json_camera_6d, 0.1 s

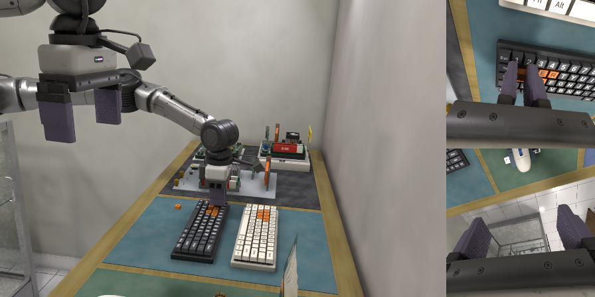R -188 -35 487, -3 95 30, -28 28 -92, 94. L -13 132 928, -3 95 30, -16 29 -94, 13. Base. Camera 452, 3 -95 -30
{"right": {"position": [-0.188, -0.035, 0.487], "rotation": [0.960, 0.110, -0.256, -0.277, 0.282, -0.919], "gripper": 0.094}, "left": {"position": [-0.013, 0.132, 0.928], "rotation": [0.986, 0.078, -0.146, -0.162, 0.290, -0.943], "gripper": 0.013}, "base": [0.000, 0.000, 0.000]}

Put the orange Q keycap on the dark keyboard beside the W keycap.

{"right": {"position": [-0.188, -0.035, 0.487], "rotation": [0.960, 0.110, -0.256, -0.277, 0.282, -0.919], "gripper": 0.094}, "left": {"position": [-0.013, 0.138, 0.930], "rotation": [0.986, 0.078, -0.146, -0.163, 0.290, -0.943], "gripper": 0.008}, "base": [0.000, 0.000, 0.000]}
